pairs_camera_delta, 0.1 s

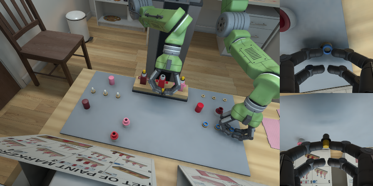R 86 2 616, -16 93 33, 97 21 -13, 9, tips 19 -13 130, 18 12 130, -18 9 129, -18 -10 129. L 356 158 633, -13 75 65, 85 42 -31, 13, tips 19 16 130, 18 -13 130, -18 -10 129, -18 10 129. Base. Camera 1326, 4 -65 -76

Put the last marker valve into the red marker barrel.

R: position x=+6 y=-59 z=+23 rotation rx=-0.1 ry=+2.1 rz=+2.5 grip=-9 thumb thumb_x=+0 thumb_y=+2 thumb_z=-1 index index_x=+0 index_y=-2 index_z=-2 middle middle_x=+0 middle_y=+1 middle_z=+0 ring ring_x=+0 ring_y=-1 ring_z=+0 | L: position x=+0 y=+1 z=+0 rotation rx=-0.1 ry=+0.0 rz=+0.0 grip=-13 thumb thumb_x=+0 thumb_y=-2 thumb_z=-1 index index_x=+0 index_y=+4 index_z=-2 middle middle_x=+0 middle_y=+0 middle_z=+0 ring ring_x=+0 ring_y=+0 ring_z=+0 | base forward=+0 left=+0 turn_left=+0.0
